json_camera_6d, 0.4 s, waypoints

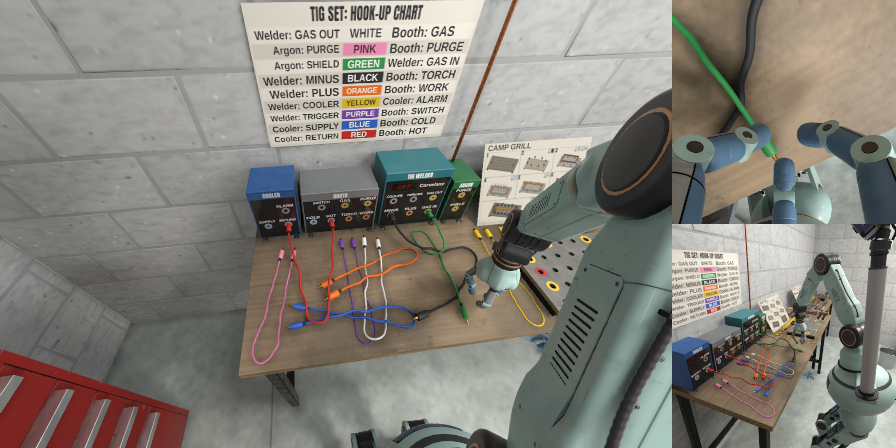R 398 199 672, 1 74 67, 58 54 -61, 25, tips 0 -21 147, 18 10 147, -18 11 146. Base. Head -8 46. Camera 685, 0 -69 -72
{"arm": {"position": [0.398, 0.199, 0.672], "rotation": [0.815, -0.391, 0.428, 0.579, 0.542, -0.609], "gripper": 0.025, "thumb": [0.000, -0.021, 0.147], "index": [0.018, 0.010, 0.147], "middle": [-0.018, 0.011, 0.146]}, "base": [0.000, 0.000, 0.000], "head": [-0.138, 0.803]}

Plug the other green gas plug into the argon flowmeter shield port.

{"arm": {"position": [0.388, 0.200, 0.677], "rotation": [0.558, -0.553, 0.619, 0.830, 0.366, -0.422], "gripper": 0.025, "thumb": [0.000, -0.021, 0.147], "index": [0.019, 0.011, 0.147], "middle": [-0.018, 0.011, 0.146]}, "base": [0.000, 0.000, 0.000], "head": [-0.137, 0.803]}
